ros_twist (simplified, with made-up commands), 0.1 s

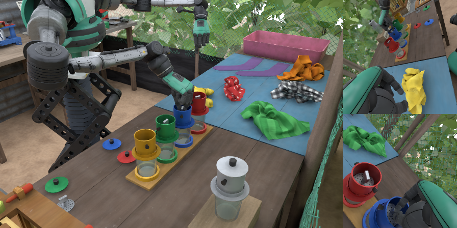R 451 -265 162, -1 0 -100, 97 -24 -1, 0, tips 14 37 124, 16 55 126, 7 45 63, -10 43 56, -22 41 51. L 507 196 221, 0 0 -100, 0 100 0, 5, tips 15 -32 124, 15 -61 125, 6 -44 74, -10 -40 66, -21 -39 60. Base. Camera 470 -1146 649, -6 86 -51, 100 6 -1

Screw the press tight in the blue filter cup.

right_twist: {linear: {x: 0.004, y: 0.002, z: 0.000}, angular: {x: 0.01, y: -0.06, z: -1.48}}
right_gripper: {position: 0.000}
right_thumb: {thumb_x: 0.000, thumb_y: 0.000, thumb_z: 0.000}
right_index: {index_x: 0.000, index_y: 0.000, index_z: 0.000}
right_middle: {middle_x: 0.000, middle_y: 0.000, middle_z: 0.000}
right_ring: {ring_x: 0.000, ring_y: 0.000, ring_z: 0.000}
right_little: {little_x: 0.000, little_y: 0.000, little_z: 0.000}
left_twist: {linear: {x: 0.000, y: 0.000, z: 0.000}, angular: {x: 0.00, y: 0.00, z: 0.00}}
left_gripper: {position: 0.005}
left_thumb: {thumb_x: 0.000, thumb_y: 0.000, thumb_z: 0.000}
left_index: {index_x: 0.000, index_y: 0.000, index_z: 0.000}
left_middle: {middle_x: 0.000, middle_y: 0.000, middle_z: 0.000}
left_ring: {ring_x: 0.000, ring_y: 0.000, ring_z: 0.000}
left_little: {little_x: 0.000, little_y: 0.000, little_z: 0.000}
cmd_vel: {linear: {x: 0.000, y: 0.000}, angular: {z: 0.00}}
